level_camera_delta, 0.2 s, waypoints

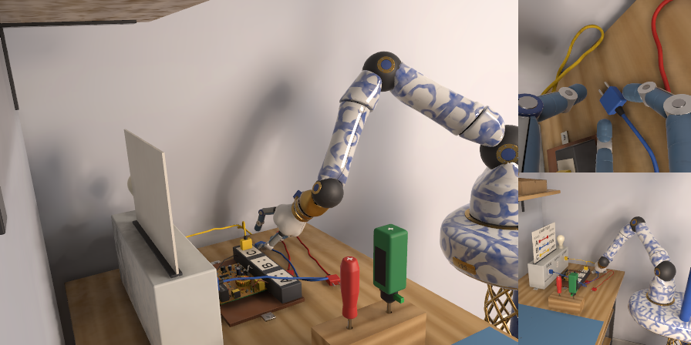R -14 485 1124, -62 62 48, 49 78 -39, 44, tips 0 -30 147, 26 15 146, -26 15 147. Base. Camera 520, -2 26 97, 100 6 0

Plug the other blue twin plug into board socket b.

R496509503501506499501t500500500i500500500m500500500 B500500500
